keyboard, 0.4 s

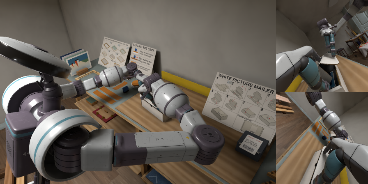R 5 777 1029, 26 94 21, -59 -1 81, 68, tips 22 -3 153, 21 118 154, 9 54 93. L 16 807 1147, 37 78 -50, -50 62 60, 61, tips 22 -6 154, 21 -119 155, 9 -54 89. Base. Camera 938, -5 57 82, 100 9 0

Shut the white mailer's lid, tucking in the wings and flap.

R> d20 f24 w18 k1 l1 x1 L> z4 middle 0 0 1
